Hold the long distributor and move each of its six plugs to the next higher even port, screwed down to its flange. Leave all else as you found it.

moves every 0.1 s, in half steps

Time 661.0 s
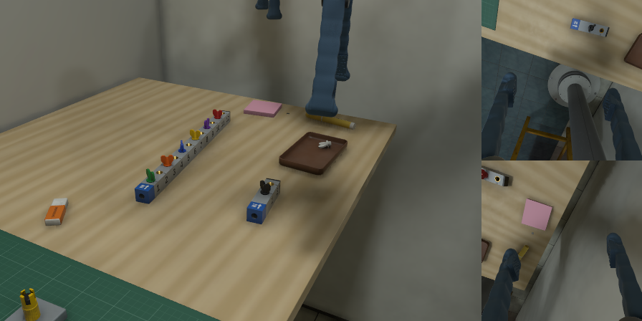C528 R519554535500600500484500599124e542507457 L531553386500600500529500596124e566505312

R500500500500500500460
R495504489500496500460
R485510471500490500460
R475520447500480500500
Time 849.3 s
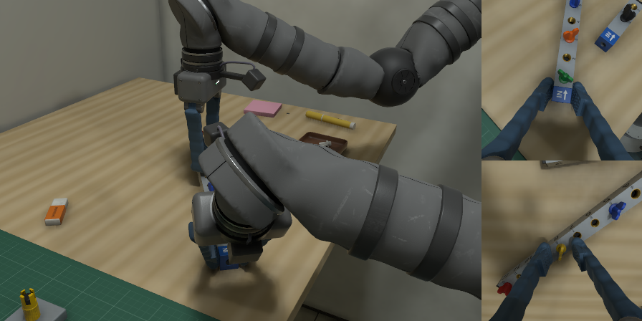C528 R488599427500600501480501402029e566562438 L500605373488581557598500520024e588563315

R500500500498350501500
R501500502499350498500
R500500500499350498500
R500500500499350498500
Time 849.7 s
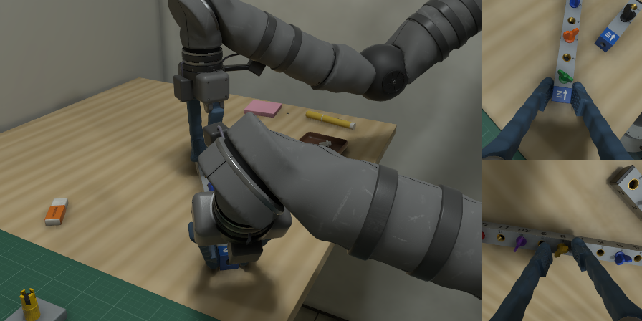C528 R488599427500600501559501419029e564563446 L500605373488581557598500520024e588563315

R500500500498350499500
R500500500498350501500
R501500502498350501500
R500500500498358501500
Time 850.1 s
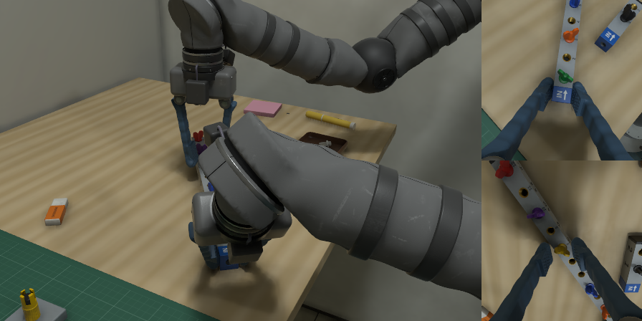C528 R488599427499600501600501490029e563562454 L500605373488581557598500520024e588563315

R500500500499398498500
R500500500499442498500
hold
R500500500498494501471
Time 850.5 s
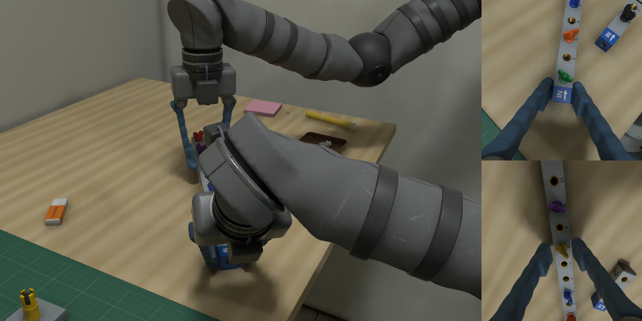C528 R488599427500600501597500525029e561560459 L500605373488581557598500520024e588563315

R500500500498500501500
hold
hold
hold
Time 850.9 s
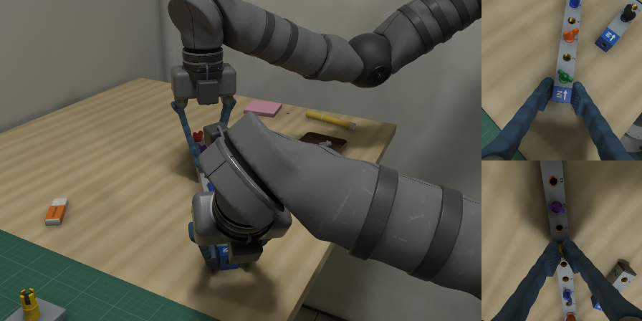C528 R488599427500600500597500525005e561561459 L500605373488581557598500520024e588563315

hold
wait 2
R500498500500546500500e502502493
R500498500500594500500
R500498500500632500500
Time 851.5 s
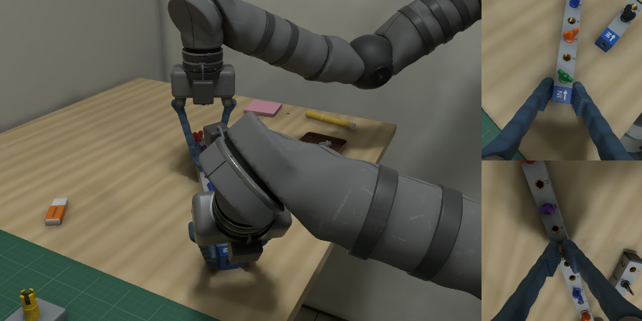C528 R488599428500600500600500497005e562561458 L500605373488581557598500520024e588563315

R500498500500646500500
R500498500500648500500
R500500500500650500500
R500500500500650500500
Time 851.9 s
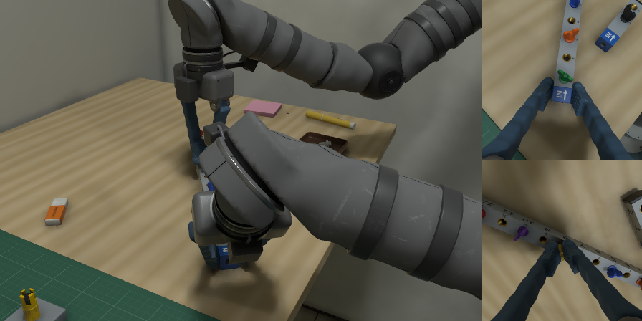C528 R488599428500600500565500424005e564563449 L500605373488581557598500520024e588563315

R500500500502650499500
R500498500502650499500e510496447
R500498500502650499500e509494452
R500498500500650500500e508494456
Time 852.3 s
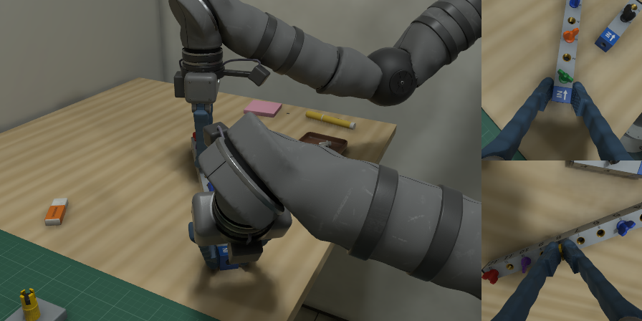C528 R488600428500600500487500401005e566563440 L500605373488581557598500520024e588563315

R500500500500648500500e508492456
R499500498500648500500e507490460
R499500498500650500500e504490463
R499498498500650500500e504490470
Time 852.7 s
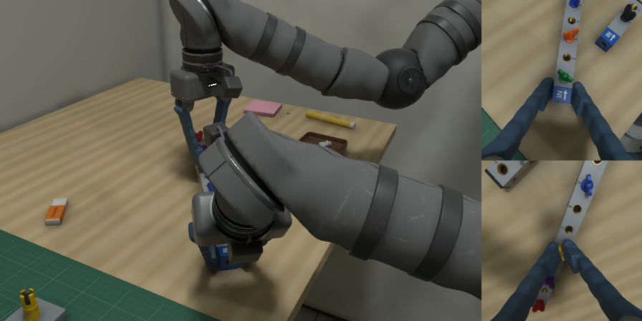C528 R488600428500600500418500443005e567562433 L500605373488581557598500520024e588563315

R502498499500650500500e504490472
R502498499500650500500e504492476
R500498500500650500500e502492479
R499498498500650500500e501490481
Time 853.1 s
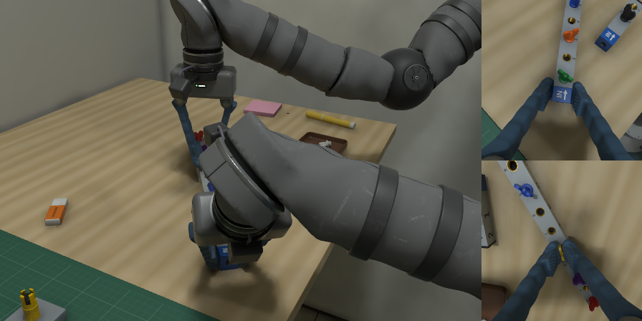C528 R489600428500600500403500523005e568561429 L500605373488581557598500520024e588563315

R499500498500650500500e499492484
R499498498500650500500e502492485
R500498500500650500500e501494487
R500498500500650500500
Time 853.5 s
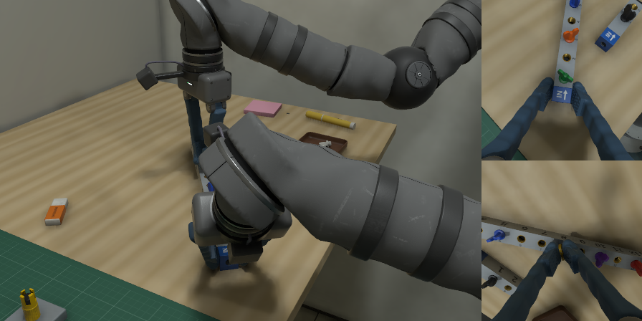C528 R488600428500600500452500588005e568559427 L500605373488581557598500520024e588563315

R500500500500650500500
R500500500500650500500
R500500500500650500500
R500498500500650500500e500498494
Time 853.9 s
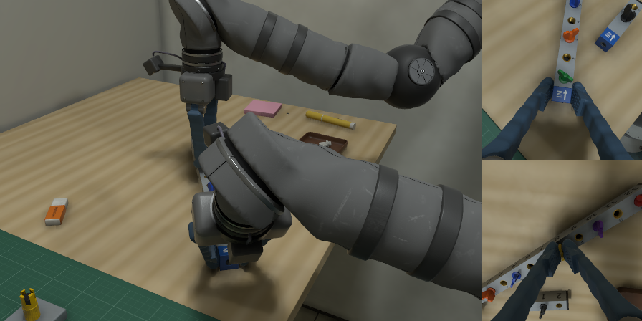C528 R488600428500600500533500595005e568558424 L500605373488581557598500520024e588563315

R500498500500642500523e501498498
R500498500500604500500
hold
R500498500500522500500
